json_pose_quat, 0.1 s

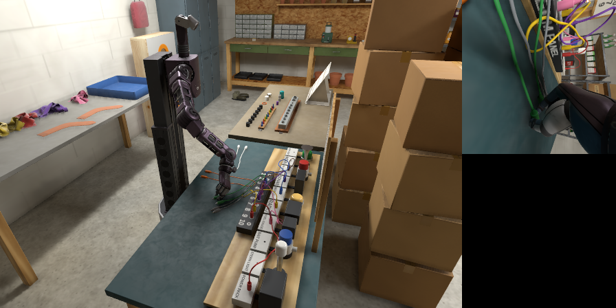R 350 -593 11, -53 -39 -76, 59 -81 1, 2, tips 13 29 104, 13 50 106, 5 37 60, -8 34 54, -18 33 48. Base. Camera 601 -1607 838, -15 85 -50, 99 17 -2
{"arm": {"position": [0.350, -0.593, 0.011], "rotation": [0.111, 0.892, 0.287, -0.331], "gripper": 0.002, "thumb": [0.013, 0.029, 0.104], "index": [0.013, 0.050, 0.106], "middle": [0.005, 0.037, 0.060], "ring": [-0.008, 0.034, 0.054], "little": [-0.018, 0.033, 0.048]}, "base": [0.000, 0.000, 0.000]}

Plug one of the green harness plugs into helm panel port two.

{"arm": {"position": [0.349, -0.591, 0.009], "rotation": [0.109, 0.892, 0.288, -0.332], "gripper": 0.000, "thumb": [0.014, 0.044, 0.099], "index": [0.016, 0.032, 0.098], "middle": [0.005, 0.037, 0.057], "ring": [-0.008, 0.034, 0.051], "little": [-0.017, 0.033, 0.046]}}
